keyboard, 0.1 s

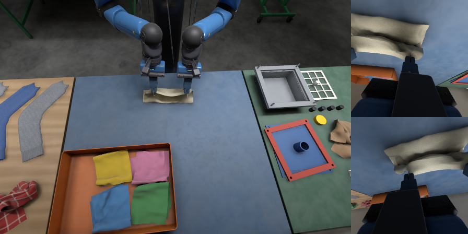R -63 607 390, -1 92 -39, 100 0 -1, 2. L 85 608 389, 0 92 -39, 100 -1 -1, 2. Base. Camera 704, 5 92 39, 100 -6 0

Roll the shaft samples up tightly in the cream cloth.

R> d1 f5 w8 k1 z3 L> f4 w8 x2
